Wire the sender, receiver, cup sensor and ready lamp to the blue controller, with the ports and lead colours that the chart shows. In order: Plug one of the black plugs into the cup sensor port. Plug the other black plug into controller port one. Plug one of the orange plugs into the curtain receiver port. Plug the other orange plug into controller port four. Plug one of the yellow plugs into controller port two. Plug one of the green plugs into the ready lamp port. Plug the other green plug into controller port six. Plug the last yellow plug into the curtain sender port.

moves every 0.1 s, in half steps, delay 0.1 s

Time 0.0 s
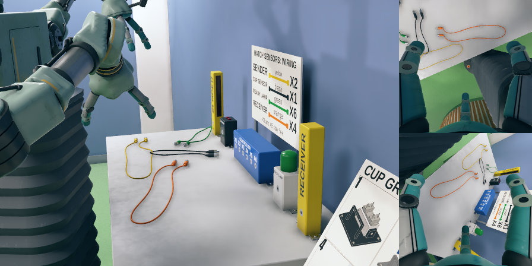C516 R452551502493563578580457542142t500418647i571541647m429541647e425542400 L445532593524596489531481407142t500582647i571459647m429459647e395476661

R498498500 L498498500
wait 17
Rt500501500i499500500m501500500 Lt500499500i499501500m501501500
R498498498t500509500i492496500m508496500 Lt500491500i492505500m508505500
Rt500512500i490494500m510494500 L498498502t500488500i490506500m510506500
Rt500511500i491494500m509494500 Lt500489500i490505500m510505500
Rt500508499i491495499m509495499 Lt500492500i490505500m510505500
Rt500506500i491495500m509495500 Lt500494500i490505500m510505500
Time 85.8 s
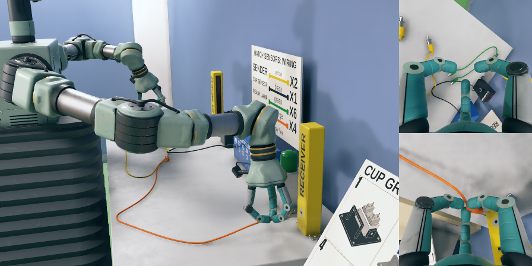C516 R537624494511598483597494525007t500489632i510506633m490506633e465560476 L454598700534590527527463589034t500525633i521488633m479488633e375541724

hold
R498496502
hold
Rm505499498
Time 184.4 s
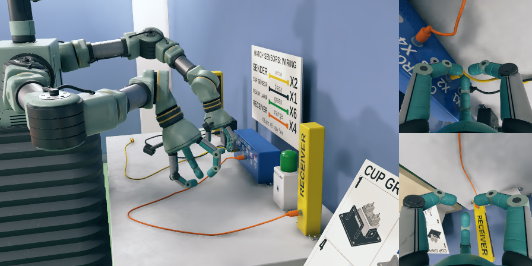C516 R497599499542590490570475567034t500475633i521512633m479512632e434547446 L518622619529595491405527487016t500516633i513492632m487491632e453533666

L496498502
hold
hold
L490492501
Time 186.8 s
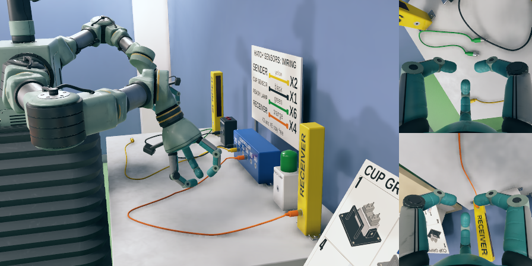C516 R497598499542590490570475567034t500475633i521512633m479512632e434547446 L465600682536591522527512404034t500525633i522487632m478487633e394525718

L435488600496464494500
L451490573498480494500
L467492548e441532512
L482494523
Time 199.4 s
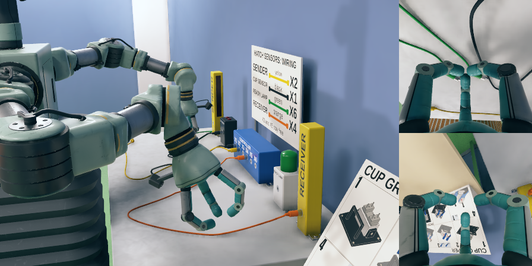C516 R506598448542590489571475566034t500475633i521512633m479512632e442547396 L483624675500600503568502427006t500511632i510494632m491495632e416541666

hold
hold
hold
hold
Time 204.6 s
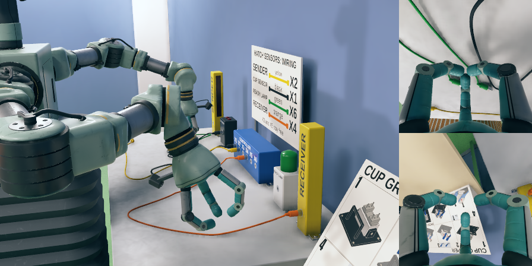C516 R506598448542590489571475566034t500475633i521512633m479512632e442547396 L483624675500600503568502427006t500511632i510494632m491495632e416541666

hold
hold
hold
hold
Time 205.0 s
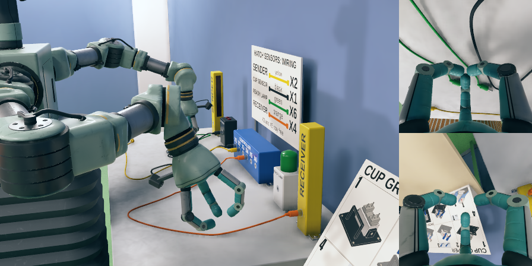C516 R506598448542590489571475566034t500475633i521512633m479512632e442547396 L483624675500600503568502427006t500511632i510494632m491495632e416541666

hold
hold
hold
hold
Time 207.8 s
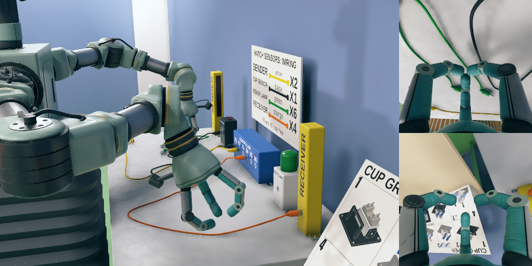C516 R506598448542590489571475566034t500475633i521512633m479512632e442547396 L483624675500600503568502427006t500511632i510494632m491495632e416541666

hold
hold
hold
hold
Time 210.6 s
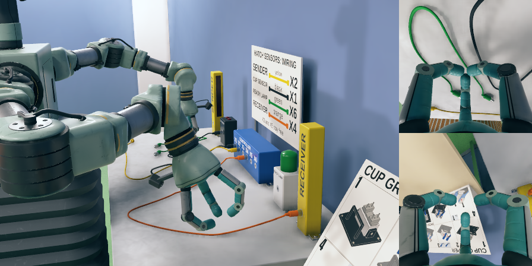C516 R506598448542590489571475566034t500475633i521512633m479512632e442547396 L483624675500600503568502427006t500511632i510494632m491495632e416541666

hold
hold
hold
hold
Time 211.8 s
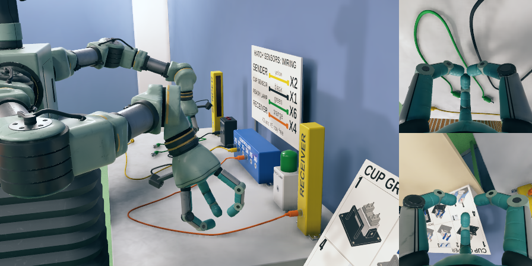C516 R506598448542590489571475566034t500475633i521512633m479512632e442547396 L483624675500600503568502427006t500511632i510494632m491495632e416541666

hold
hold
hold
hold
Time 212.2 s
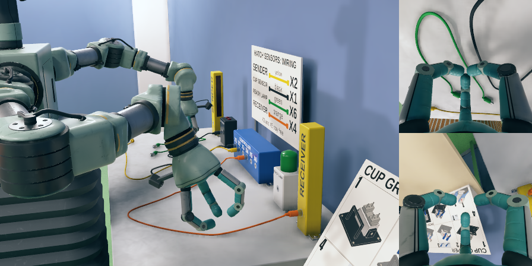C516 R506598448542590489571475566034t500475633i521512633m479512632e442547396 L483624675500600503568502427006t500511632i510494632m491495632e416541666

hold
hold
hold
hold
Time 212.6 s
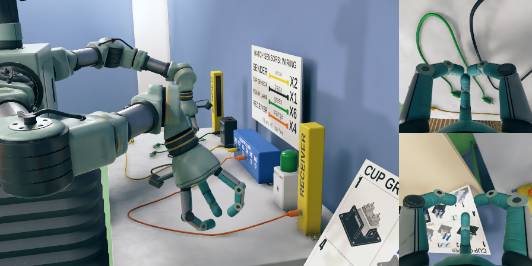C516 R506598448542590489571475566034t500475633i521512633m479512632e442547396 L483624675500600503568502427006t500511632i510494632m491495632e416541666

hold
hold
hold
hold
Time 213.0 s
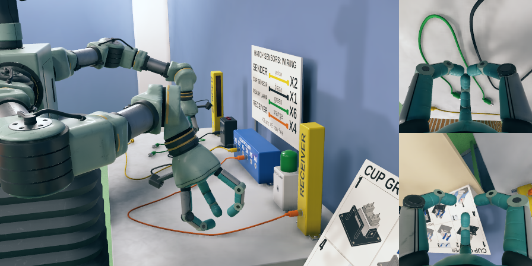C516 R506598448542590489571475566034t500475633i521512633m479512632e442547396 L483624675500600503568502427006t500511632i510494632m491495632e416541666

hold
hold
hold
hold
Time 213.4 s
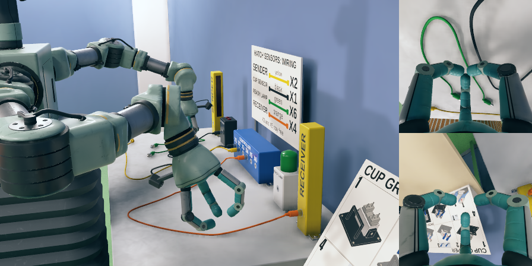C516 R506598448542590489571475566034t500475633i521512633m479512632e442547396 L483624675500600503568502427006t500511632i510494632m491495632e416541666

hold
hold
hold
hold
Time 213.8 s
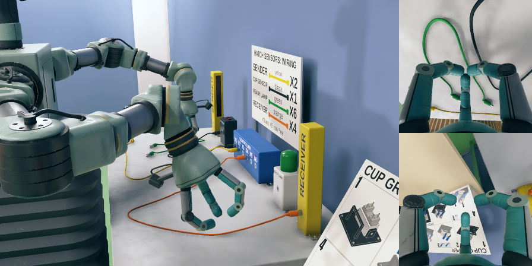C516 R506598448542590489571475566034t500475633i521512633m479512632e442547396 L483624675500600503568502427006t500511632i510494632m491495632e416541666

hold
hold
hold
hold
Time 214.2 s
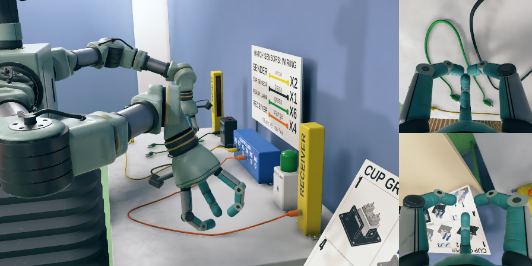C516 R506598448542590489571475566034t500475633i521512633m479512632e442547396 L483624675500600503568502427006t500511632i510494632m491495632e416541666

hold
hold
hold
hold
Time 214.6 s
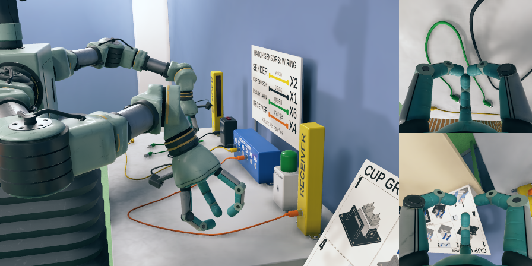C516 R506598448542590489571475566034t500475633i521512633m479512632e442547396 L483624675500600503568502427006t500511632i510494632m491495632e416541666

hold
hold
hold
hold
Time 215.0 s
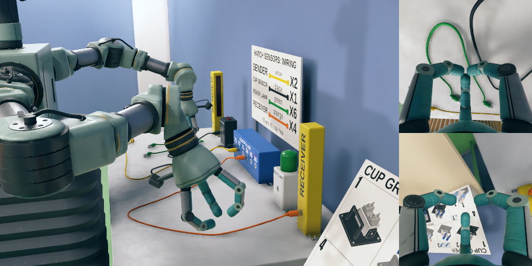C516 R506598448542590489571475566034t500475633i521512633m479512632e442547396 L483624675500600503568502427006t500511632i510494632m491495632e416541666

hold
hold
hold
hold
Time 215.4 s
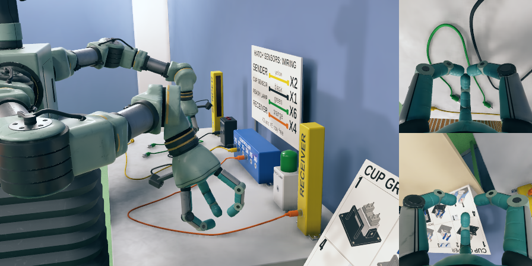C516 R506598448542590489571475566034t500475633i521512633m479512632e442547396 L483624675500600503568502427006t500511632i510494632m491495632e416541666

hold
hold
hold
hold
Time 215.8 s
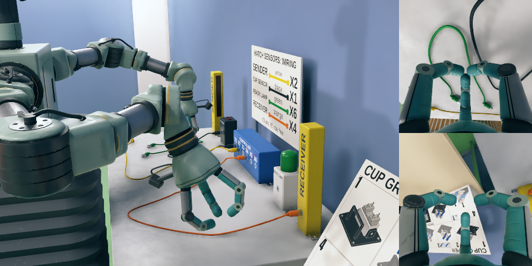C516 R506598448542590489571475566034t500475633i521512633m479512632e442547396 L483624675500600503568502427006t500511632i510494632m491495632e416541666

hold
hold
hold
hold
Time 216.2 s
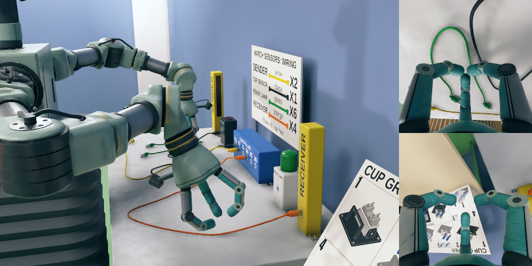C516 R506598448542590489571475566034t500475633i521512633m479512632e442547396 L483624675500600503568502427006t500511632i510494632m491495632e416541666

hold
hold
hold
hold
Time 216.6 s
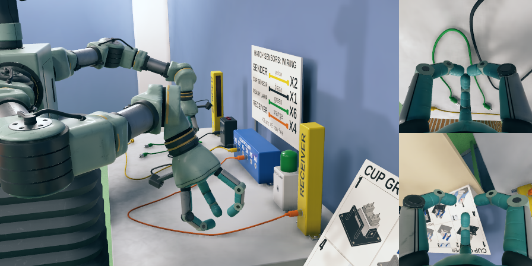C516 R506598448542590489571475566034t500475633i521512633m479512632e442547396 L483624675500600503568502427006t500511632i510494632m491495632e416541666

hold
hold
hold
hold
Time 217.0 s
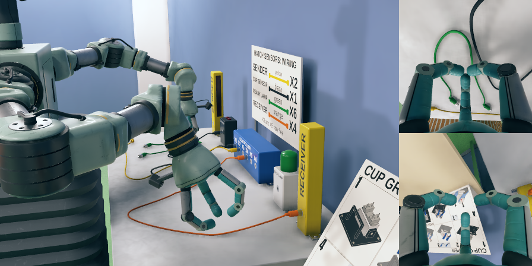C516 R506598448542590489571475566034t500475633i521512633m479512632e442547396 L483624675500600503568502427006t500511632i510494632m491495632e416541666

hold
hold
hold
hold
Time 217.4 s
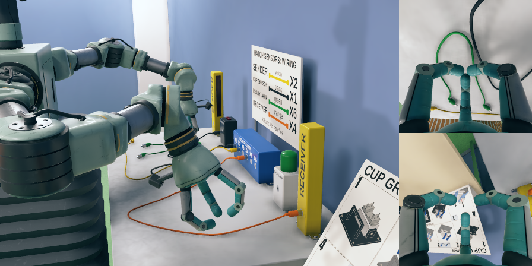C516 R506598448542590489571475566034t500475633i521512633m479512632e442547396 L483624675500600503568502427006t500511632i510494632m491495632e416541666

hold
hold
hold
hold
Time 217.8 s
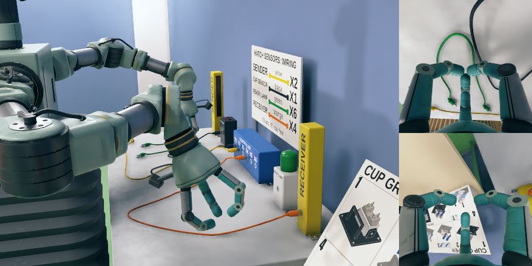C516 R506598448542590489571475566034t500475633i521512633m479512632e442547396 L483624675500600503568502427006t500511632i510494632m491495632e416541666

hold
hold
hold
hold
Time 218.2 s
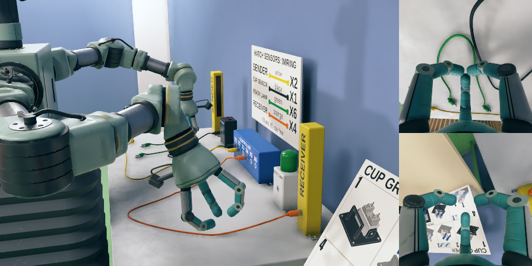C516 R506598448542590489571475566034t500475633i521512633m479512632e442547396 L483624675500600503568502427006t500511632i510494632m491495632e416541666

hold
hold
hold
hold
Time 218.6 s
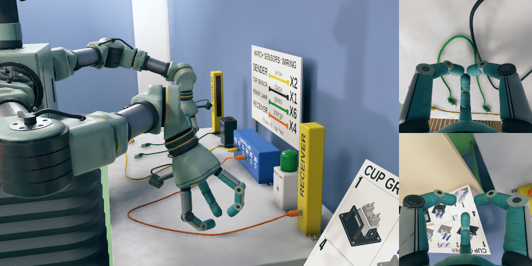C516 R506598448542590489571475566034t500475633i521512633m479512632e442547396 L483624675500600503568502427006t500511632i510494632m491495632e416541666

hold
hold
hold
hold
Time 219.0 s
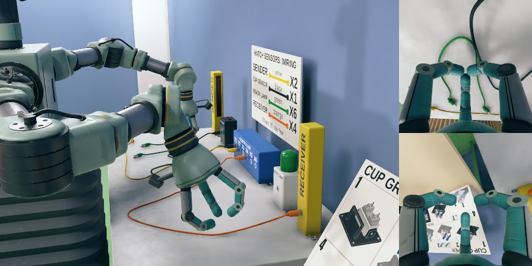C516 R506598448542590489571475566034t500475633i521512633m479512632e442547396 L483624675500600503568502427006t500511632i510494632m491495632e416541666

hold
hold
hold
hold
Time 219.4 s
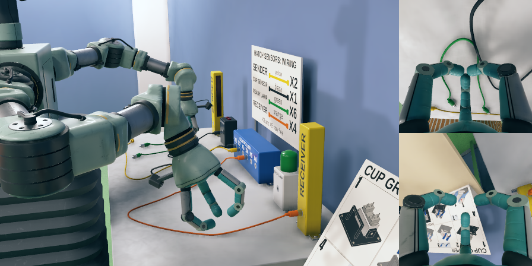C516 R506598448542590489571475566034t500475633i521512633m479512632e442547396 L483624675500600503568502427006t500511632i510494632m491495632e416541666

hold
hold
hold
hold
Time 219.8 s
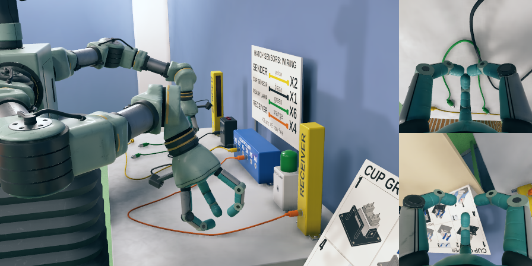C516 R506598448542590489571475566034t500475633i521512633m479512632e442547396 L483624675500600503568502427006t500511632i510494632m491495632e416541666

hold
hold
hold
hold
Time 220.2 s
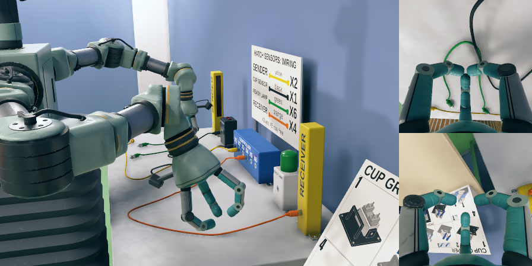C516 R506598448542590489571475566034t500475633i521512633m479512632e442547396 L483624675500600503568502427006t500511632i510494632m491495632e416541666

hold
hold
hold
L483496487498514500500t500503500i503498500m496498500e490492503
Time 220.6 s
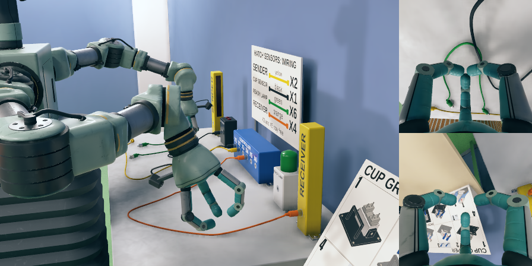C516 R506598448542590489571475566034t500475633i521512633m479512632e442547396 L483624675500600503568502427006t500511632i510494632m491495632e416541666

L468494474498528500500t500512500i510494500m489494500e479486509
L456498465496538502500e469488512
L453506461496542502500
L453512461496542502500
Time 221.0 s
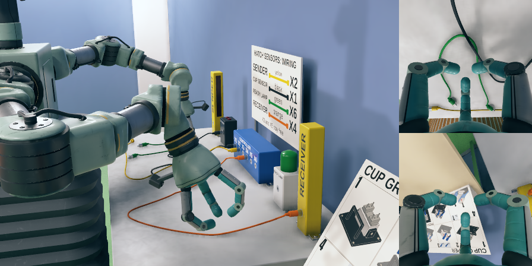C516 R506599448542590489571475566034t500475633i521512633m479512632e442547396 L477624670500600502554501416028t500523632i519489632m481489632e411539668

L454516463496542502500
L468524474498530502500
L481532485
L492536495
